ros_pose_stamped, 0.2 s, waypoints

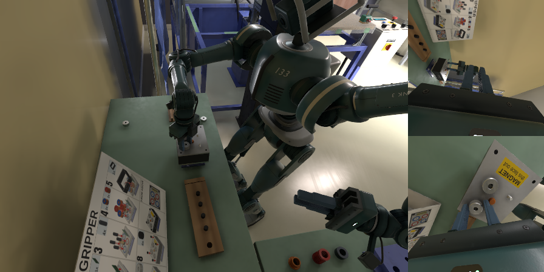R 445 18 126, -1 0 -100, -87 -49 1, 34. L 314 407 301, 74 -67 0, -1 -1 100, 13. Base. Camera 620 505 728, -31 -61 -73, -91 41 4
right_pose: {position: {x: 0.4451, y: 0.0182, z: 0.1260}, orientation: {x: 0.862, y: -0.507, z: -0.005, w: 0.000}}
right_gripper: {position: 0.0341}
left_pose: {position: {x: 0.3140, y: 0.4070, z: 0.3015}, orientation: {x: 0.650, y: 0.281, z: 0.291, w: 0.644}}
left_gripper: {position: 0.0129}
base: {forward: 0.0000, left: 0.0000, turn_left: 0.000}

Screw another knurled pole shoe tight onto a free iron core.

right_pose: {position: {x: 0.4453, y: 0.0189, z: 0.1265}, orientation: {x: 0.961, y: -0.275, z: -0.005, w: 0.002}}
left_pose: {position: {x: 0.3140, y: 0.4073, z: 0.3007}, orientation: {x: 0.651, y: 0.277, z: 0.287, w: 0.646}}
base: {forward: -0.0002, left: -0.0002, turn_left: 0.000}
